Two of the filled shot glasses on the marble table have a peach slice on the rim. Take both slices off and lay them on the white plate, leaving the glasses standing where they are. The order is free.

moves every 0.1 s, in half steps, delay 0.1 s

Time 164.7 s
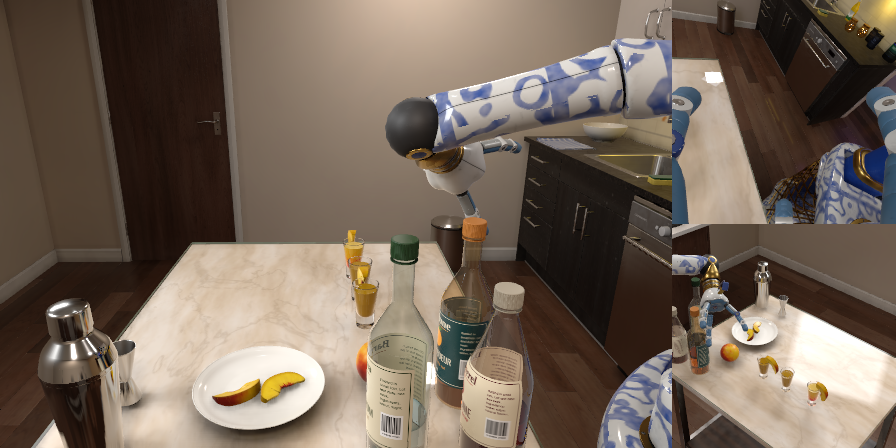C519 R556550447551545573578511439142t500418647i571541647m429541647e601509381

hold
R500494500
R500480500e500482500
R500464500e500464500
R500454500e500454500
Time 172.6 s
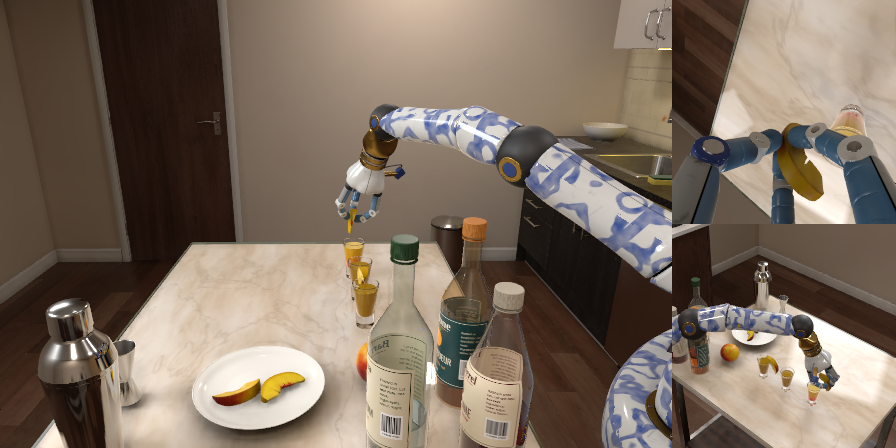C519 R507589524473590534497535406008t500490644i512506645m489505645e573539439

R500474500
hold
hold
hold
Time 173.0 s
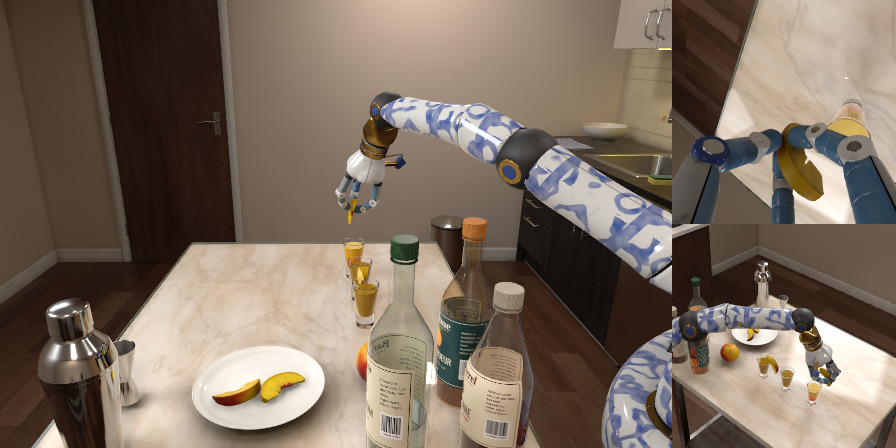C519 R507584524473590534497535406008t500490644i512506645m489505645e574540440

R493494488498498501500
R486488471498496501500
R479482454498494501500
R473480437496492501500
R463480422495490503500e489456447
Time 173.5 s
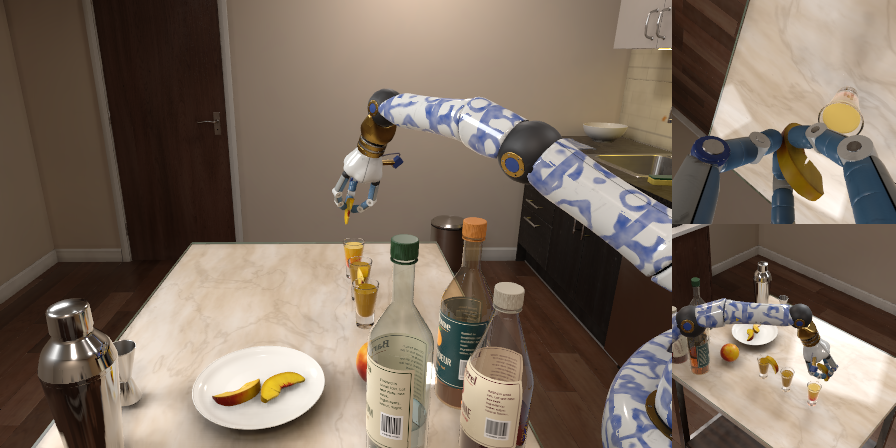C519 R504582519471590532499533406008t500490644i512506645m489505645e574535436

R456482409494490505500
R454488403493490504500
R455498401493488504500i491496495
R455508401494486506500
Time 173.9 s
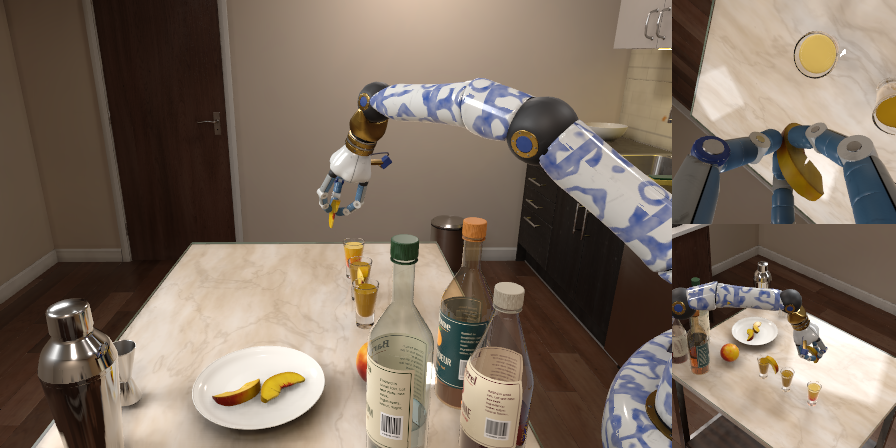C519 R496579500467591526505530405008t500490644i512506645m489505645e572526424

R453514400494486506500
R456520405494488506500i492496496
R456528405494488506500
R456532405493488508500
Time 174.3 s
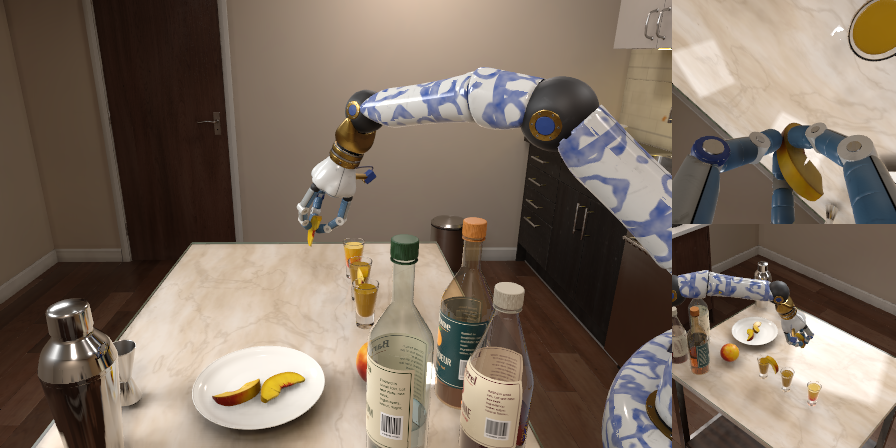C519 R486582478460590519513526404008t500490644i512505645m489505645e573519414

R456532405493488508500
R457534407494488506500m507497497
R455534407494488506500
R456536405493488508500e488502471
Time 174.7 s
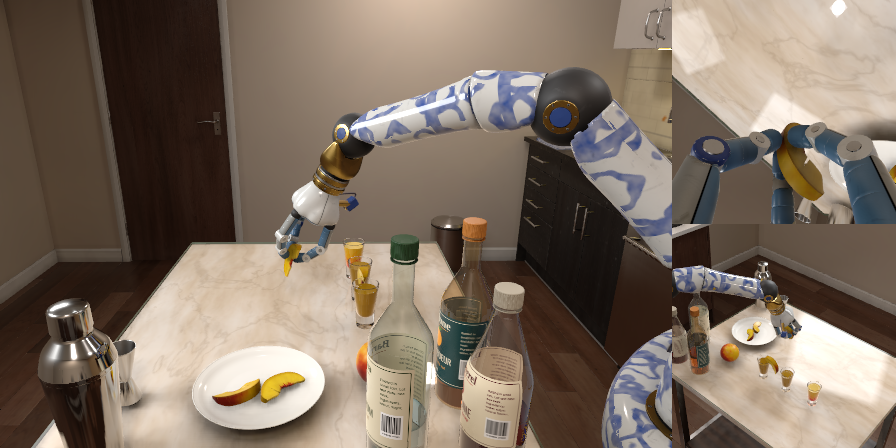C519 R477589458454588511520523405008t500490644i512505645m489505645e572517408

R457536407495488509500
R457534407495488509500t500504498
R460532412493488508500
R464528424496490507500
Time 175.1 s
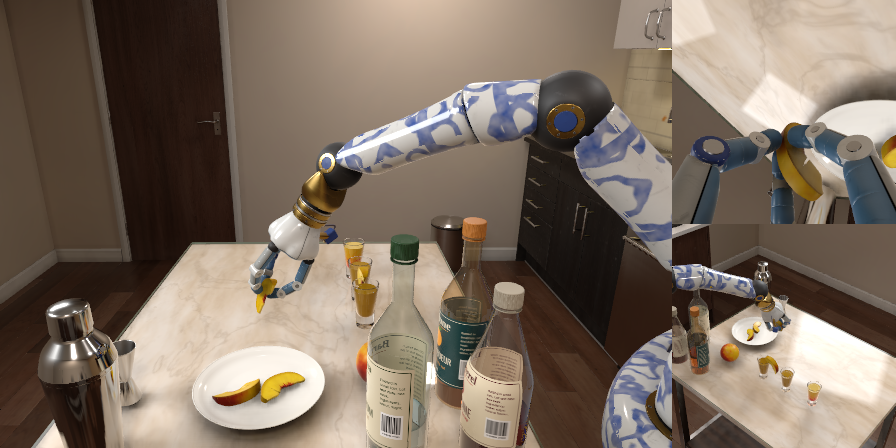C519 R467596437448585503528521406008t500489644i512505645m489505645e569518402

R469524436496492505500
R477516451496494505500
R487512469497494503500
R494506486
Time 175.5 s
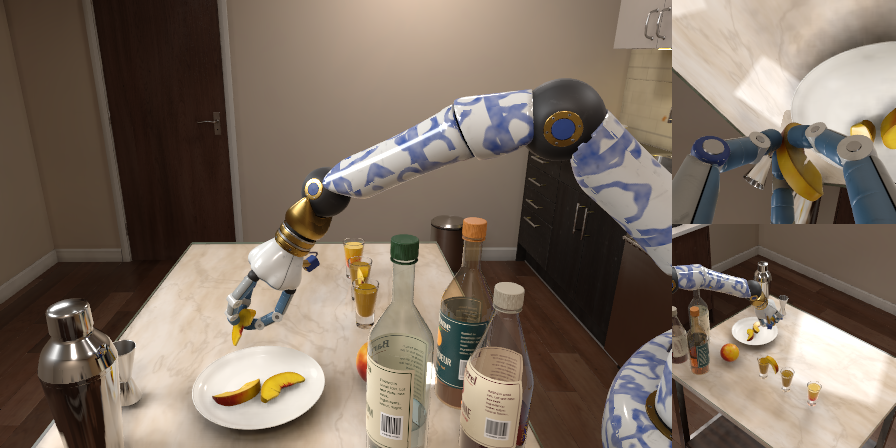C519 R460602423445583498533519407008t500490644i512505645m489505645e567520400

hold
hold
hold
hold
R500510500i492497496
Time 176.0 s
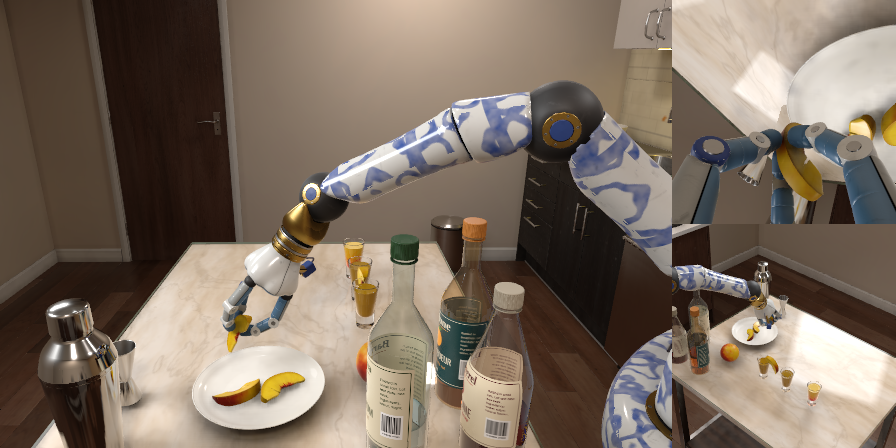C519 R460603421444583496534518408008t500490644i512505645m489505645e566520400

R500522500
R500530500502502501500
R500532500
R500530500
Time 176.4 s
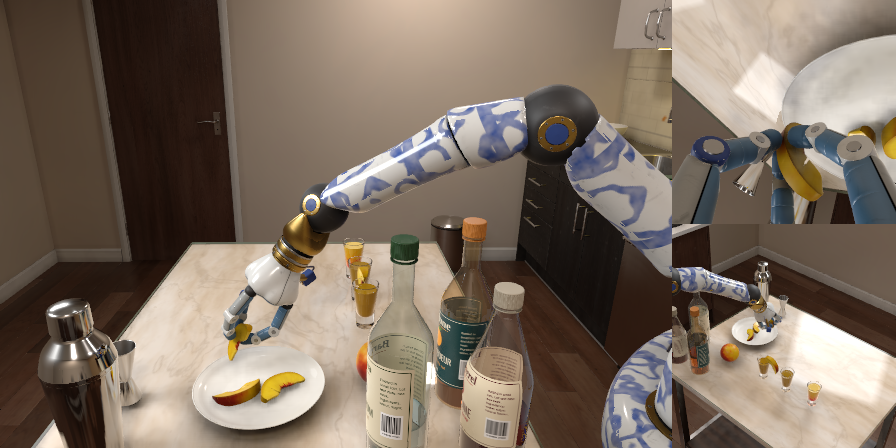C519 R460607421444583497533519408008t500490644i512505645m489505645e565521400

R500524500t500503498i494498497m506498497
R500512500t500501499i498499499m502499499
Rt500499500i501500500m499500500
Rt500499500i501501500m499501500
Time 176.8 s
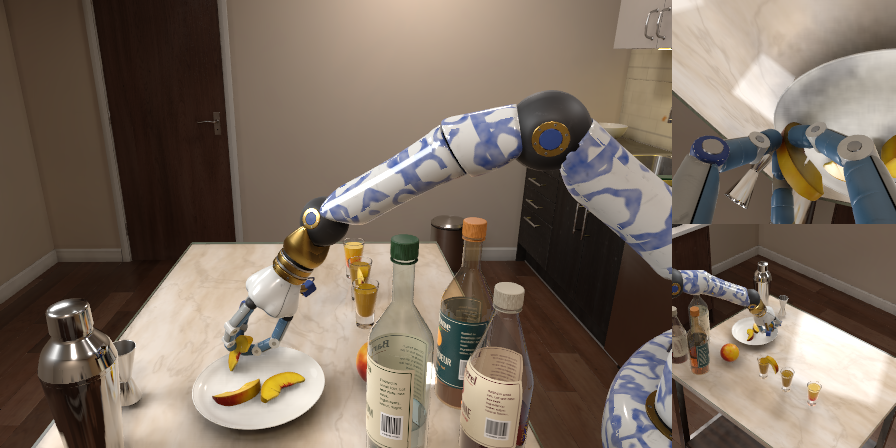C519 R459612421444583497533519408009t500489644i513506645m488505645e564523401

Rt500498500i501501500m498501500
Rt500497500i502501500m498501500
Rt500493501i505503500m495503500
Rt500492502i505504501m495504501
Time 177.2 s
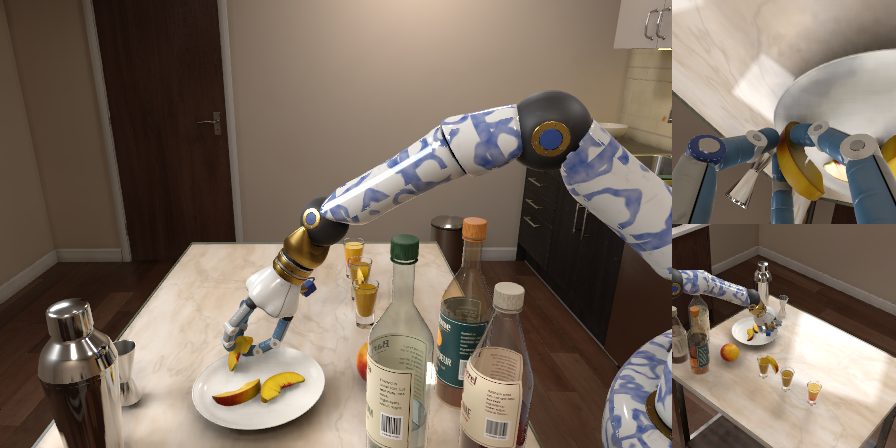C519 R459612421444583497533519408014t500486644i515507646m486506645e564523401

Rt500493502i504504501
Rm497503501
hold
Rt500499500
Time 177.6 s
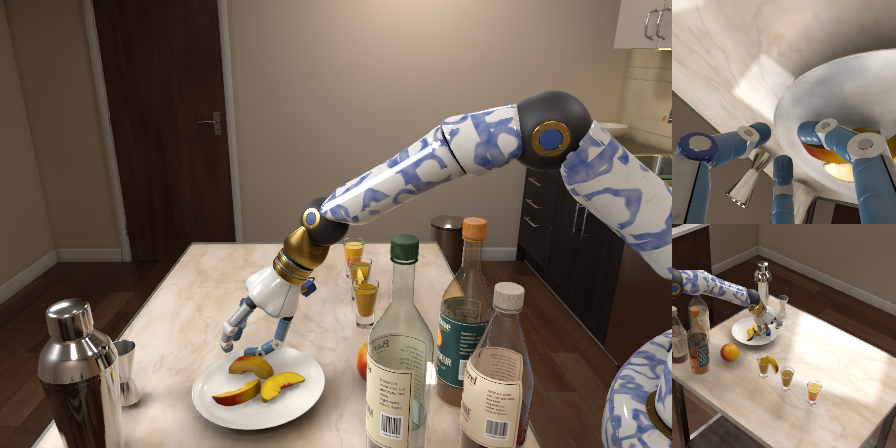C519 R459612421444583497533519408027t500479646i519511646m481510646e564523401

Rt500499500
hold
hold
R511494505t500495500i504503500m496503500
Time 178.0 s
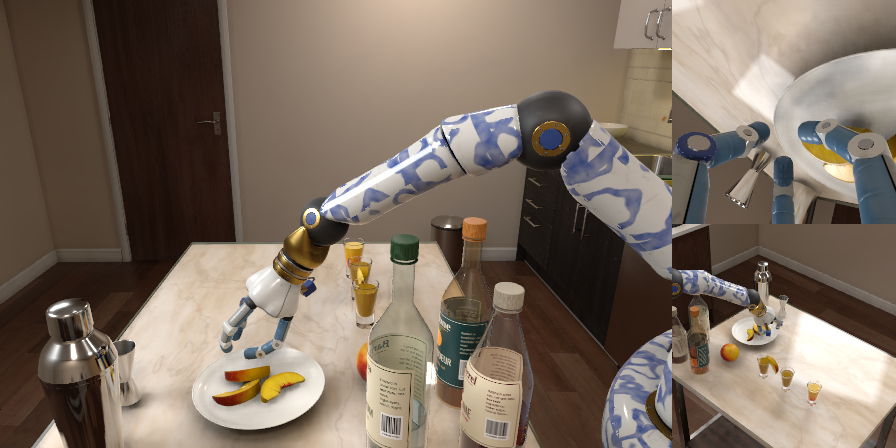C519 R459612421444583497533519408029t500478646i520511646m481511646e564523401

R522490511
R529486515
R529486515
R525480514
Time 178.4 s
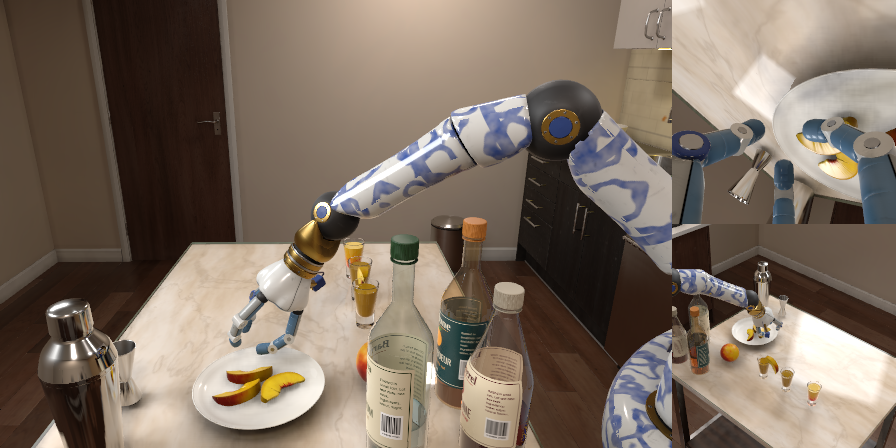C519 R464609423444583497533519408038t500473646i523513646m477513646e567520402

R525470514
R529454515501502496500
R537444522502504492500e528470477
R553444531504510487500
